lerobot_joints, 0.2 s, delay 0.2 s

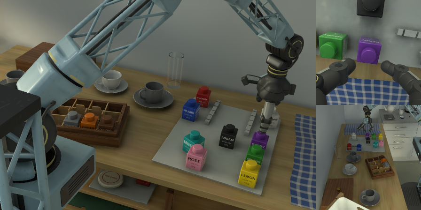R joints 42 45 7 84 -6 51 -39, 673 -462 132, 0 0 -100, 99 11 0, 42, tips 0 -34 176, 30 125 157, 0 32 178, -30 125 157. Torso joints 582. Base. Camera -494 -529 849, 79 31 -53, 40 -91 7
{"j1.pos": 41.7, "j2.pos": 45.1, "j3.pos": 7.2, "j4.pos": 84.2, "j5.pos": -6.4, "j6.pos": 51.2, "j7.pos": -39.1, "grip.pos": 28, "thumb_x.pos": 0.0, "thumb_y.pos": -33.9, "thumb_z.pos": 176.0, "index_x.pos": 30.3, "index_y.pos": 124.9, "index_z.pos": 156.8, "middle_x.pos": 0.0, "middle_y.pos": 31.8, "middle_z.pos": 178.2, "ring_x.pos": -30.3, "ring_y.pos": 124.8, "ring_z.pos": 156.9, "t1.pos": 582.4, "forward.pos": 0.0, "left.pos": 0.0, "turn_left.pos": 0.0}

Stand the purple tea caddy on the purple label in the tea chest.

{"j1.pos": 41.4, "j2.pos": 47.2, "j3.pos": 6.7, "j4.pos": 84.5, "j5.pos": -6.4, "j6.pos": 48.7, "j7.pos": -38.3, "grip.pos": 26, "thumb_x.pos": 0.0, "thumb_y.pos": -31.9, "thumb_z.pos": 176.0, "index_x.pos": 30.3, "index_y.pos": 124.2, "index_z.pos": 157.1, "middle_x.pos": 0.0, "middle_y.pos": 29.8, "middle_z.pos": 178.1, "ring_x.pos": -30.3, "ring_y.pos": 124.2, "ring_z.pos": 156.8, "t1.pos": 582.4, "forward.pos": 0.0, "left.pos": 0.0, "turn_left.pos": 0.0}
